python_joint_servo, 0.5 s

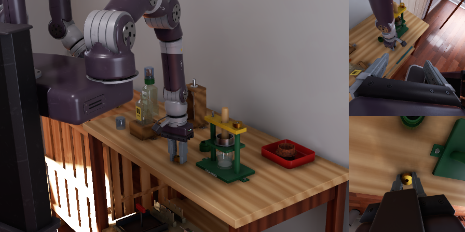R joints -9 64 41 68 -1 7 9, 420 -132 13, 2 0 -100, 1 -100 0, 28. L joints -11 2 55 125 117 44 -8, 281 8 285, 17 -66 -73, -98 -18 -7, 94. Torso joints 941. Base. Camera -990 -1099 813, 77 53 -36, 56 -83 -3
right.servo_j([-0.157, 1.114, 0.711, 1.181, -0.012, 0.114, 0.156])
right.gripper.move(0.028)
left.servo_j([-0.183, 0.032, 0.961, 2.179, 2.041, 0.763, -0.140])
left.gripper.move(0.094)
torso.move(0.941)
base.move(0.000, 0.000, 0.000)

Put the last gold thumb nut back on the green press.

right.servo_j([-0.143, 0.876, 0.720, 1.383, -0.003, 0.133, -0.535])
right.gripper.move(0.000)
